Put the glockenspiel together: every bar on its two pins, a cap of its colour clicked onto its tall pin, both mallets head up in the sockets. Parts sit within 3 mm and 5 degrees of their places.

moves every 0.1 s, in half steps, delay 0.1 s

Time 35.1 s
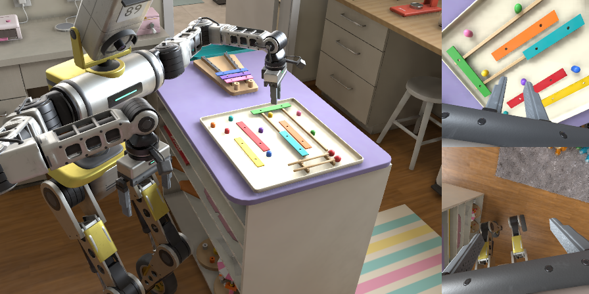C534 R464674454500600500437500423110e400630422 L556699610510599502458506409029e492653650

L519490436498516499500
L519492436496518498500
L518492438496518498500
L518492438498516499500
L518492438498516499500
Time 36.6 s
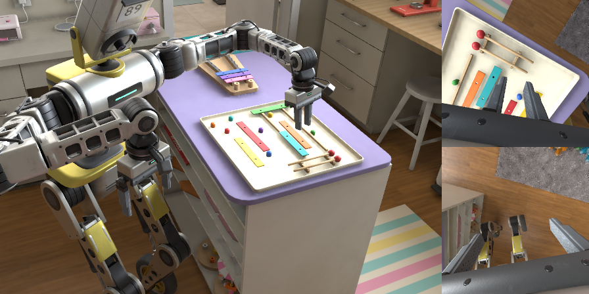C534 R464674454500600500437500422110e400630422 L571692559510599492421504438029e526645625

L518492438497518501500
L518492438497516501500
L518492438498516499500
L516490437496518498500
L516490437496518498500
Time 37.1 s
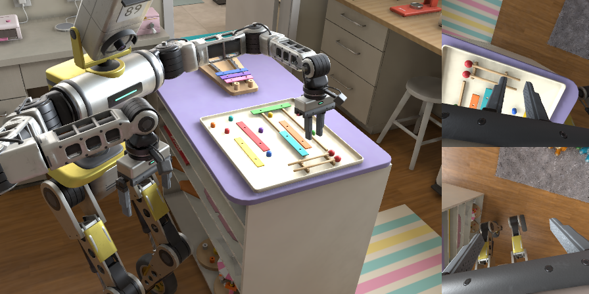C534 R464674454500600500437500423110e400630422 L576690541509599489412502452029e534642611

L518490438498516499500
L518492438497516501500
L518492438497516501500
L518492438498518499500
L516492437498518499500
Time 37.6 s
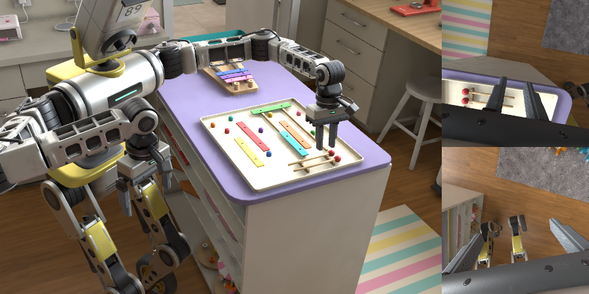C534 R464674454500600500437500422110e400630422 L581687522506599485405501469029e540640591

L516492439498516499500
L515492445498514499500
L514492456498512499500
L508496473500508500500
L503498488
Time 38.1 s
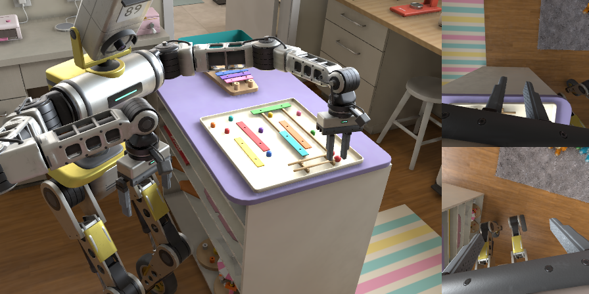C534 R464674454500600500437500422110e400630422 L585685509504599484402500481029e540640575

hold
hold
hold
L504498486498504499500
L508496473497508501500
L506498478
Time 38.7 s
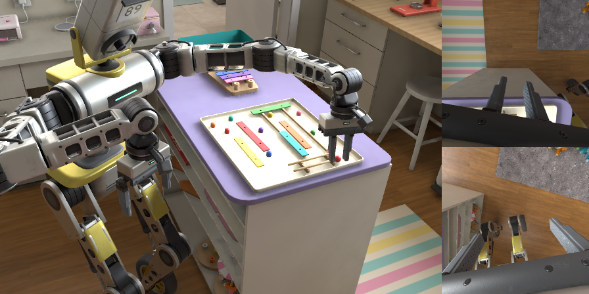C534 R464674454500600500437500423110e400630422 L586685505503598483401500484029e540639571

L501500494
hold
hold
B499500500
B495500500
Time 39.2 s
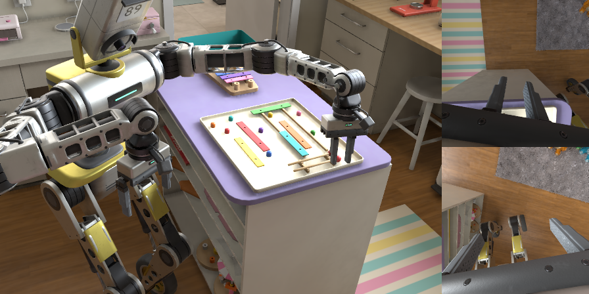C534 R464674454500600500437500422110e400630422 L586685505503598483401500485029e540639570

B487500500
B478500500
B469500500
B460500500
B453500500
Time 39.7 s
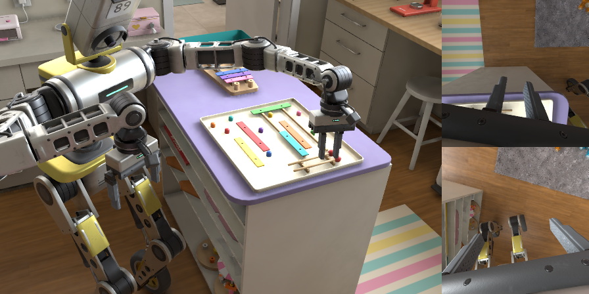C534 R456675461500600500437500423110e393630428 L577685512502598483401500485029e533639576

B447500500
B442500500
B438500500
B435500500
B433500500
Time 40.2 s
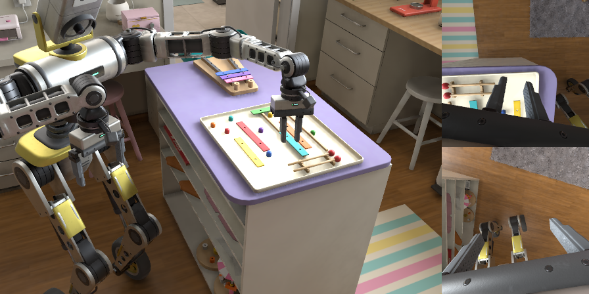C534 R428674483500600500437500422110e364630452 L550685534503598483401500485029e503639600

B432500499
B433500499
B435500500
B438500500
B443500500
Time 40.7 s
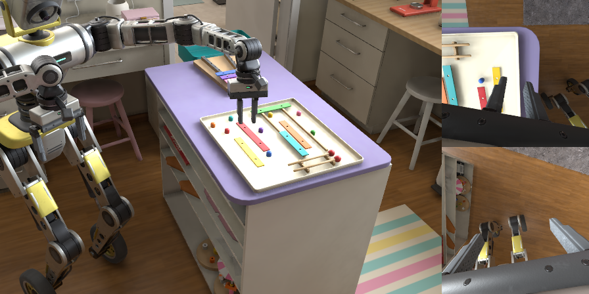C534 R399674507500600500437500423110e335630475 L521685557503598483401500485029e475639623

B448500500
B455500500
B462500500
B470500500
B478500500
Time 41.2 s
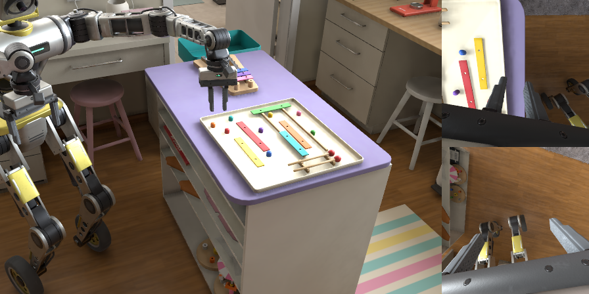C534 R382674521500600500437500423110e319630488 L503684571503598483401500485029e459639636

B487500500
B496500502
B501500513
B501500531
L501500503 B500500547
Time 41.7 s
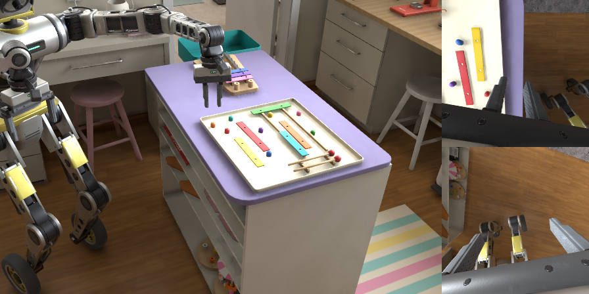C534 R383675525500600500440500420110e320630491 L502685581503598483402500481029e453639645

R501498503 L500500504 B499500557
R502500501 L501500503 B499500559
B500500554
B500500542
L499500497 B500500526
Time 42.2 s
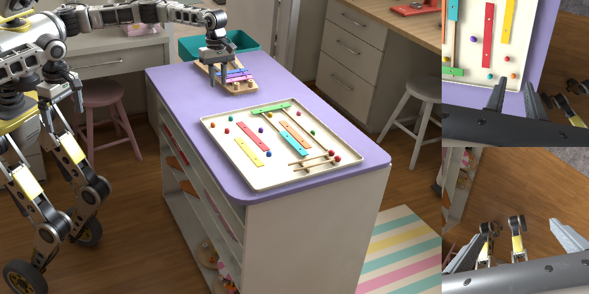C534 R400674537500600500458500409110e346630491 L505685617507598484408500461029e444639669

R498500499 B502500509
L500500496 B509500500
B520500498
B533500499
B544500500
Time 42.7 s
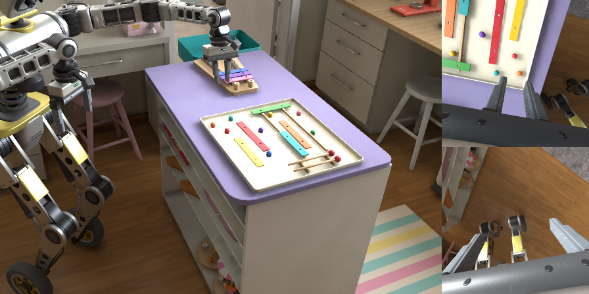C534 R408674535500600500459500409110e355630487 L512684615507598484408500460029e451640666

B552500501
B558500501
B562500501
B563500500
B562500500
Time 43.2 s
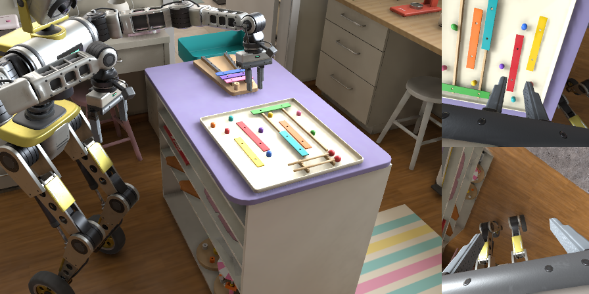C534 R438674521500600500459500409110e385630474 L542685602507598484409500460029e480639653

R498500499 B558500501
B552500501
B544500500
B535500500
B524500500
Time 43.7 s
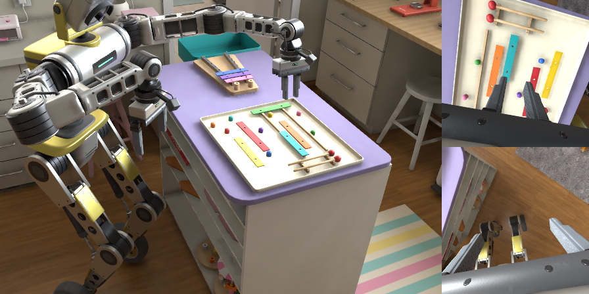C534 R463675510500600500459500409110e410630463 L567685591507598484409500460029e505639642

B512500500
hold
hold
hold
hold
